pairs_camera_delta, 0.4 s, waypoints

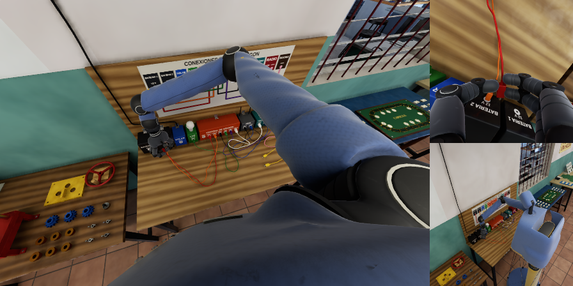R -313 56 901, 0 60 80, -76 52 -39, 7, tips 0 -16 158, 15 11 158, -15 16 160. Base. Head -20 54. Camera 877, 0 -58 -81

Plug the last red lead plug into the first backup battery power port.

position x=-120 y=+41 z=+45 rotation rx=-1.3 ry=+8.5 rz=+13.7 grip=-7 thumb thumb_x=+0 thumb_y=+9 thumb_z=-5 index index_x=+0 index_y=-5 index_z=-2 middle middle_x=+0 middle_y=-11 middle_z=-5 | base forward=+0 left=+0 turn_left=+0.0
